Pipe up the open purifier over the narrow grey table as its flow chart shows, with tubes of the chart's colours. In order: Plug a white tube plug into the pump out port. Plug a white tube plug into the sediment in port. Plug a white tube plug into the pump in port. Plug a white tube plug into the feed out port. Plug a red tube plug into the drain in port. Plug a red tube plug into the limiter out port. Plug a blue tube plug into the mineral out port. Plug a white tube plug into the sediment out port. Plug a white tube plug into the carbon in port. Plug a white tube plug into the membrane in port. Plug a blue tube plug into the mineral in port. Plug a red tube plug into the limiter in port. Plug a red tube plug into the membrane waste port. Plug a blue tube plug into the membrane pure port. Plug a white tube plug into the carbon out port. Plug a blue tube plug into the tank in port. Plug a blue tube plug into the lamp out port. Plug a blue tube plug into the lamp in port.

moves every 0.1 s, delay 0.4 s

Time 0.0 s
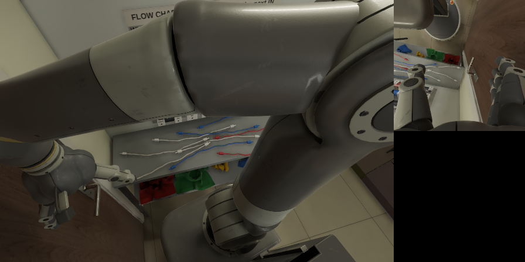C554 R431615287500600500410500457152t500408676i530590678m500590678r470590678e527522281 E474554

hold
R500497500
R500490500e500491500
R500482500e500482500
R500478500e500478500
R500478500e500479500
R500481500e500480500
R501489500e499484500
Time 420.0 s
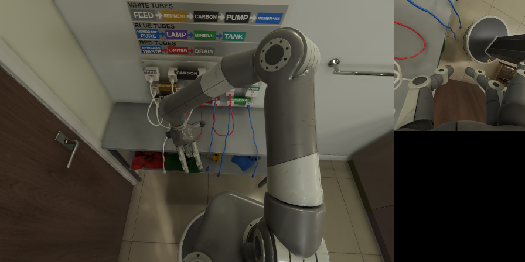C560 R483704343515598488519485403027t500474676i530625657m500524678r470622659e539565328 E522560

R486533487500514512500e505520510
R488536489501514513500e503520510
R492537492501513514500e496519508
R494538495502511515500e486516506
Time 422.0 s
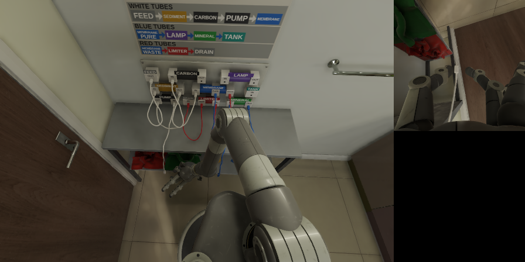C560 R459786340429570509469481407027t500474676i530625657m500524678r470622659e525639339 E522560

hold
hold
R495501503501500501500
R488502506501500502500
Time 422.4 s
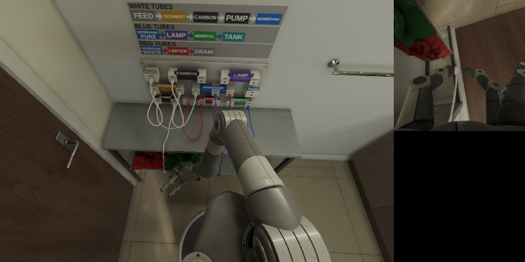C560 R458787340429570510469481407027t500474676i530625657m500524678r470622659e524641338 E522560

R481502508501501503500
R476502510502501503500
R480501508
R488500504500500501500
R494499502
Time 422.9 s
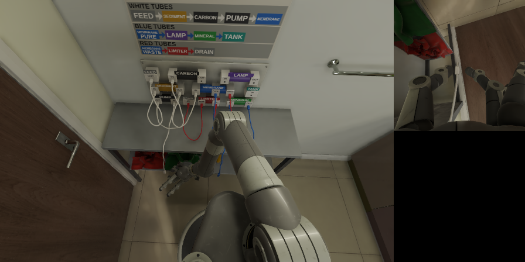C560 R456787341428569510469482407027t500474676i530625657m500524678r470622659e523643337 E522560

R497500501t500505500m500495500r500502498
Rt500506500m500494500
Rt500506500m500494500
R500499500500500499500t500506500m500494500
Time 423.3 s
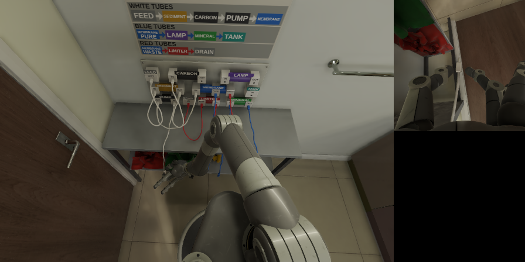C560 R447788345426566512469482406027t500474676i530625657m500524678r470622659e520646336 E522560

Rt500506500m500494500
Rt500506500m500494500
Rt500505498m500493497
Rt500512494i500496503m500479490r500500499
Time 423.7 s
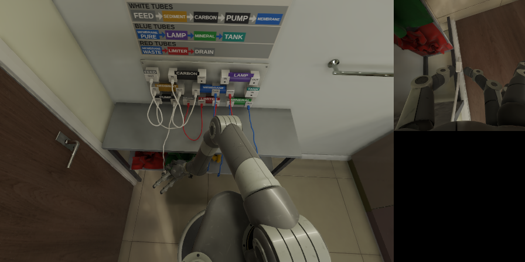C560 R446788345426566512469482406017t500479676i530625657m500519679r470621660e520646336 E522560

Rt500520490i500493506m500467482r500496503
R500500500500500499500t500522489i500493506m500465480r500493505
Rt500522489i500492506m500464480r500494505
Ri500492506r500496503
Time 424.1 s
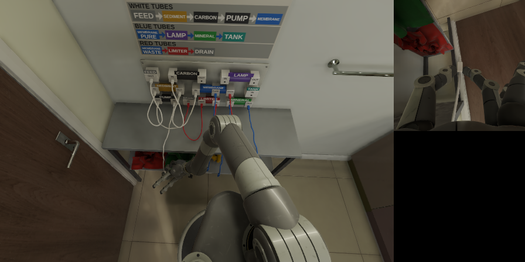C560 R446788345426567512469482406010t500483677i530625657m500516679r470621660e520645336 E522560

R501498500i500492506r500498501
R504490498500499497500i500492505
R508480495499498493500i500492505r500498501
R512467493499497489500i500493504r500496503e499450511
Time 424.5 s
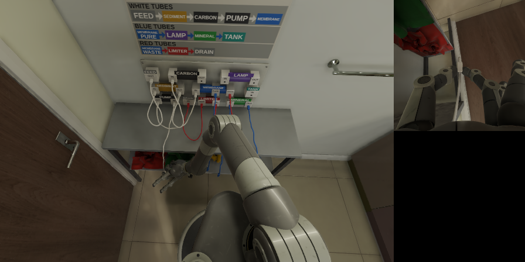C560 R446788345427567512469483406007t500484675i530617663m500515678r470611668e519645336 E522560

R516457491498495485500i500492504r500494503e501437510
R517452490498493484500r500496502
R516450491498492484500i500494503r500500499
R515450493499491483500i500494503r500497501
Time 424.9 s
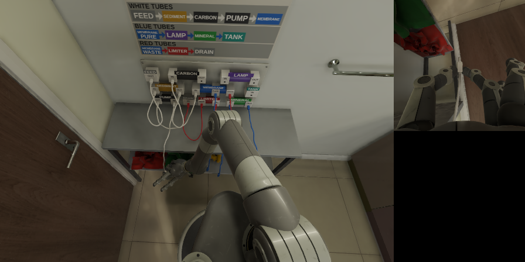C560 R448783344430571510470484406007t500485675i530607670m500515678r470608670e518638337 E522560

R515449496499489484500t500521490r500495502
R513449497499488485500r500493503
R513450501500487485500r500494503
R511452503501486486500e543470499
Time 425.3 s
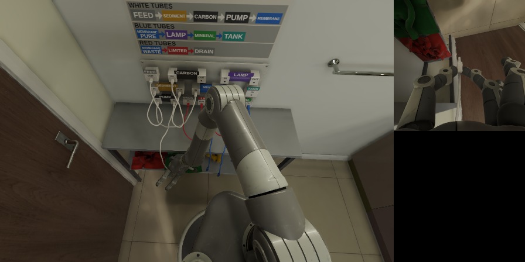C560 R455763340447585503475488404007t500485675i530599674m500515678r470603672e514608339 E522560

R510453505501485488500e536476497
R508455506501484490500e527479495
R506457507502483491500e519480493
R505458508502483491500
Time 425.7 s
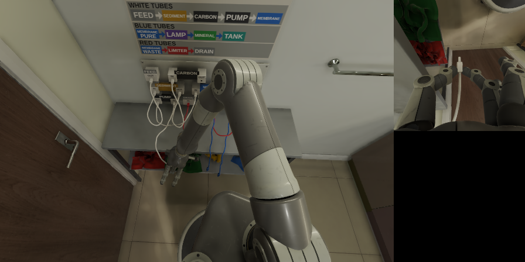C560 R462741338468595496490492401007t500485675i530595676m500515678r470597675e521584335 E522560

R505458508503483491500
R506458509503483491500
R506459509504484491500
R507460510505484491500
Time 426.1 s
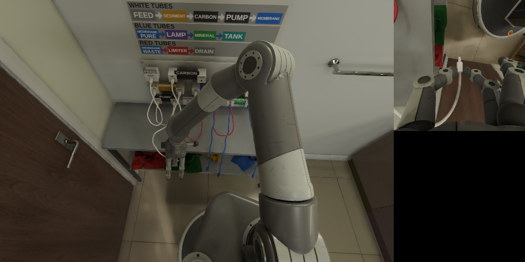C560 R466723340483598494510495401007t500485675i530595676m500515678r470595676e533573333 E522560

R508461511505484491500
R509462513505484491500
R509463515506484491500
R511464516507485491500
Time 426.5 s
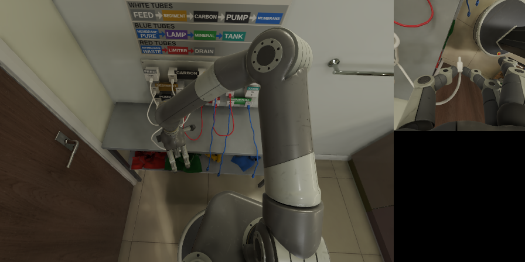C560 R469703344500600497537497407007t500485675i530595676m500515678r470595676e535563327 E522560

R512466518508486491500
R513469520508486490500
R514472523509486491500e501488488
R515477526510486492500
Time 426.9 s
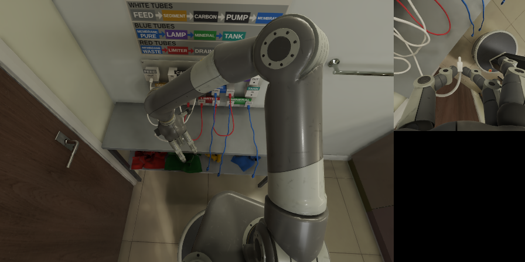C560 R473686350513599507559498419007t500485675i530595676m500515678r470595676e534553319 E522560

R517481527509486493500
R517487529509485493500e503491490
R518492532510484494500
R518499534510484496500
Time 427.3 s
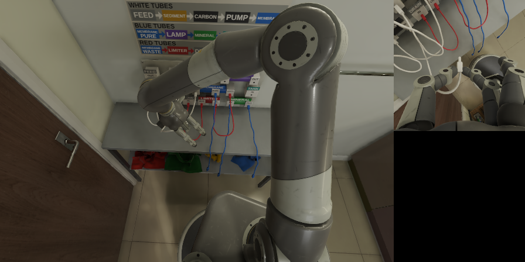C560 R479672359523595523575498434007t500485675i530595676m500515678r470595676e535545312 E522560

R519504536509484498500
R520508539508484498500
R520511543508484499500e522512513
R517513547507486500500e523517518
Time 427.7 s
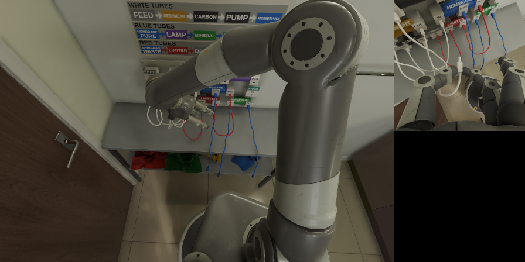C560 R487666373525587542588498453007t500485675i530595676m500515678r470595676e537542308 E522560

R515513549506489500500e519521520
R510511544504493501500e514521518
R505508535502497501500e508518515
R502504523
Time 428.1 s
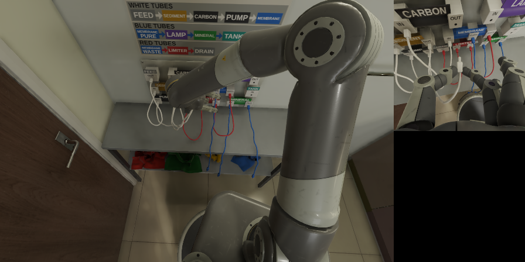C560 R495668391515581557597499476007t500485675i530595676m500515678r470595676e545545312 E522560

R501503513
R500502506
R500500502
R500499500501499500500
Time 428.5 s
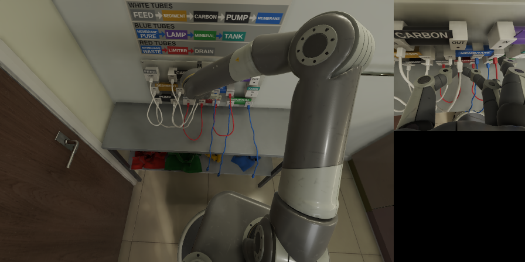C560 R500673408509577563599499487007t500485675i530595676m500515678r470595676e550553319 E522560

hold
R500500500
hold
hold
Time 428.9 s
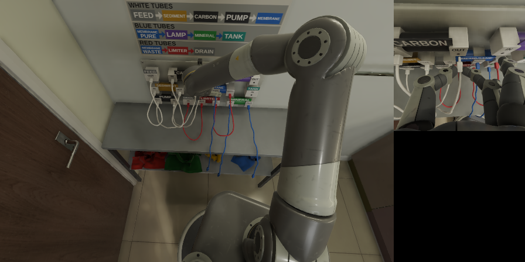C560 R500674414509577563599500487007t500485675i530595676m500515678r470595676e551556321 E522560

R499501501501501500500
R498503502503501500500
R498503504503501500500
R500502504
R501500505
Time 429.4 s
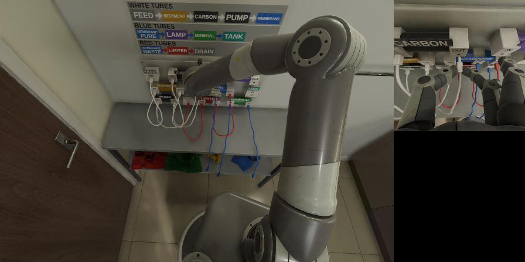C560 R500674414508577564599499488007t500485675i530595676m500515678r470595676e551556321 E522560

R501500507
R501500505
hold
R501499502
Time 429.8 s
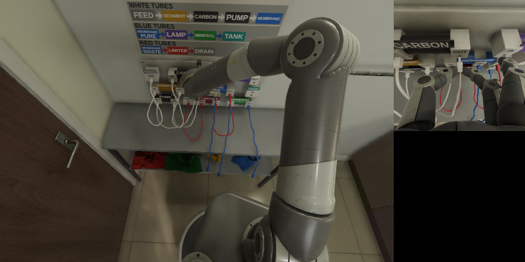C560 R499675415509574566599500486007t500485675i530595676m500515678r470595676e549557323 E522560

hold
hold
R501500501505500499500
R501500500511500498500
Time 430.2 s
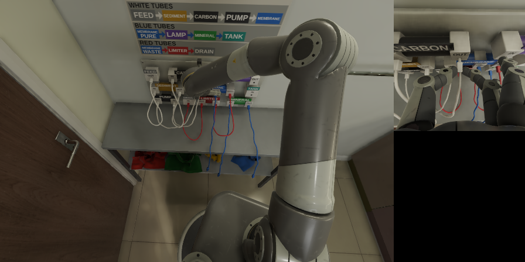C560 R500675417509574566599500486007t500485675i530595676m500515678r470595676e549558323 E522560

R500500500514500498500
R500499500514500499500
R500499500514500499500
R500499501515500498500
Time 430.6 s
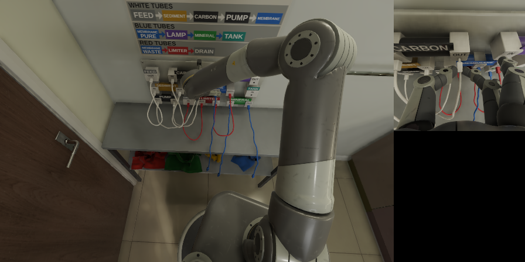C560 R500675417510571570599499486007t500485675i530595676m500515678r470595676e549558323 E522560

R500499501516500498500e495517512
R500501500515500498500
R499500503510500499500
R499498505
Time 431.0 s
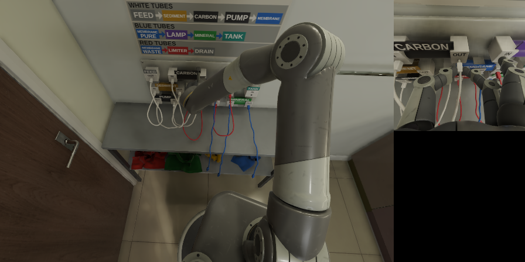C560 R500675417511555583599500486007t500485675i530595676m500515678r470595676e546561325 E522560

R501497507501500500500
R501499507
R501499508
R501500509
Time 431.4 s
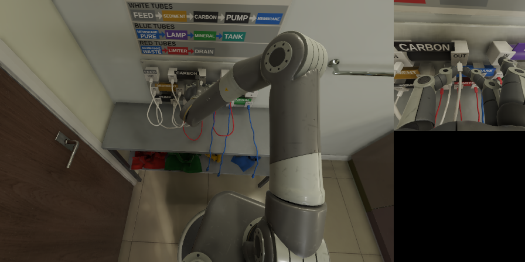C560 R500676417512541590599500487007t500485675i530595676m500515678r470595676e544567330 E522560

R501501509
R501501510
R501500510
R502498510
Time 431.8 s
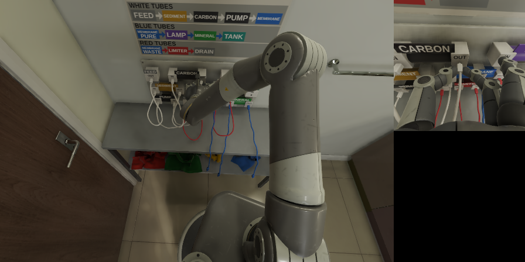C560 R500675419512541590599500486007t500485675i530595676m500515678r470595676e544568331 E522560

R502496507
R500494507
R500495508
R500497508
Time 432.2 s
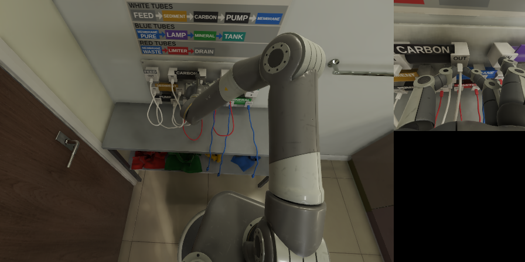C560 R500676420512541590599500486007t500485675i530595676m500515678r470595676e544569331 E522560

R500498505
R500498501
R500499500
hold
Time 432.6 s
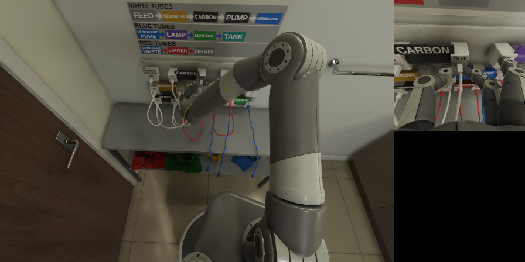C560 R500676420512541590599500486007t500485675i530595676m500515678r470595676e544568331 E522560

hold
R500499499
R499499497
hold
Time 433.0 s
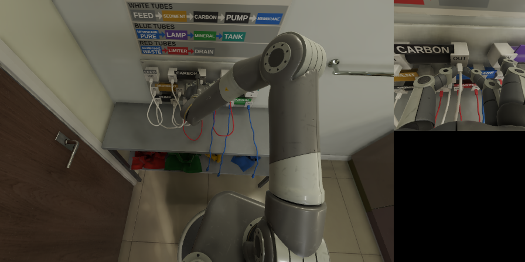C560 R500676419512541591599500487007t500485675i530595676m500515678r470595676e544568330 E522560

hold
Rt500511495m500481492
Rt500501500m500499500
R500499497t500498500m500501500
Rt500497500m500502500
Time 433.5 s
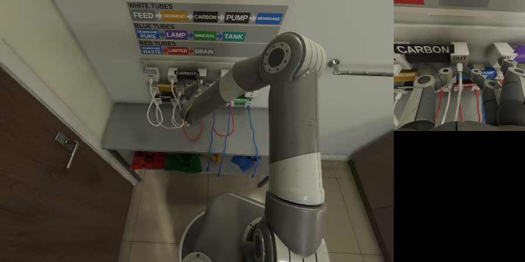C560 R500676419512540591599500486007t500485675i530595676m500515678r470595676e544568330 E522560

Rt500496499m500502499
Rm500502499
Rt500498500m500502499
Ri500502499m500502500r500502499
Rt500498501i500516492r500515492
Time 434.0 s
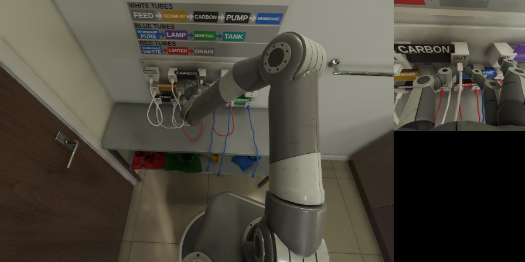C560 R500675418512540591599500487012t500483675i530595676m500518679r470595676e544568330 E522560

Ri500520488r500519489
Ri500520487r500522486
Ri500512491r500515489
Rt500499500i500510492r500511492
